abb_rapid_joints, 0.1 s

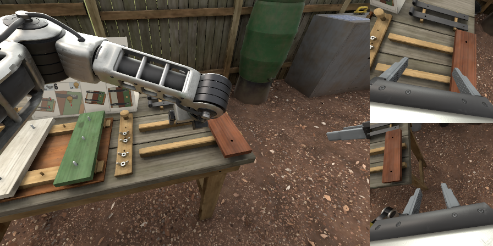R joints 39 77 -30 119 -98 66 6, 461 -296 161, 53 31 -79, 50 -86 0, 46. L joints 100 19 -105 108 -120 93 116, 487 79 120, 57 27 -78, 43 -90 -1, 104. Torso joints 315. Base. Head 12 42. Camera 122 17 434, 73 16 -67, 21 -98 0
T_ROB_R: MoveAbsJ [39.4,77.0,-30.2,119.1,-97.9,65.7,6.3], vmax, fine, tool0;
T_ROB_R: g_MoveTo 46.1;
T_ROB_L: MoveAbsJ [99.6,18.9,-105.2,107.8,-120.5,92.7,115.9], vmax, fine, tool0;
T_ROB_L: g_MoveTo 104.3;
Set_torso [314.7];
Set_base [0.0,0.0,0.0];
Set_head [12.1,42.0];

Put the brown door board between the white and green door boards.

T_ROB_R: MoveAbsJ [39.4,77.0,-30.1,119.0,-97.8,65.6,6.2], vmax, fine, tool0;
T_ROB_L: MoveAbsJ [98.4,9.1,-103.6,97.4,-119.3,92.9,114.8], vmax, fine, tool0;
Set_base [0.2,0.1,0.0];
